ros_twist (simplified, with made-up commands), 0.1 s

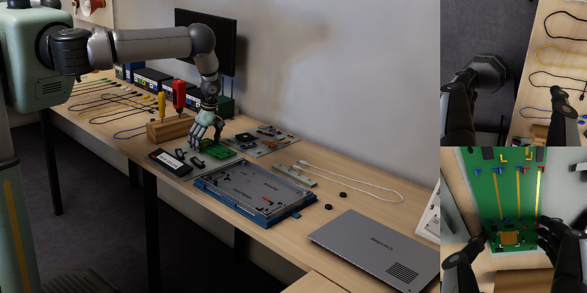R 602 -209 803, -1 9 -100, -99 11 2, 87, tips 0 -54 145, 23 51 146, 0 50 146, -23 50 146. L 357 378 964, 0 0 -100, 100 0 0, 126, tips 0 76 145, 23 -74 147, 0 -74 147, -23 -74 147. Base. Camera -550 -1315 1532, 68 60 -42, 67 -74 2

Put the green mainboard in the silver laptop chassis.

right_twist: {linear: {x: 0.006, y: -0.002, z: 0.028}, angular: {x: 0.00, y: 0.00, z: 0.00}}
right_gripper: {position: 0.072}
right_thumb: {thumb_x: 0.000, thumb_y: 0.000, thumb_z: 0.000}
right_index: {index_x: 0.000, index_y: 0.000, index_z: 0.000}
right_middle: {middle_x: 0.000, middle_y: 0.000, middle_z: 0.000}
right_ring: {ring_x: 0.000, ring_y: 0.000, ring_z: 0.000}
left_twist: {linear: {x: 0.000, y: 0.000, z: 0.000}, angular: {x: 0.00, y: 0.00, z: 0.00}}
left_gripper: {position: 0.126}
left_thumb: {thumb_x: 0.000, thumb_y: 0.000, thumb_z: 0.000}
left_index: {index_x: 0.000, index_y: 0.000, index_z: 0.000}
left_middle: {middle_x: 0.000, middle_y: 0.000, middle_z: 0.000}
left_ring: {ring_x: 0.000, ring_y: 0.000, ring_z: 0.000}
cmd_vel: {linear: {x: 0.000, y: 0.000}, angular: {z: 0.00}}
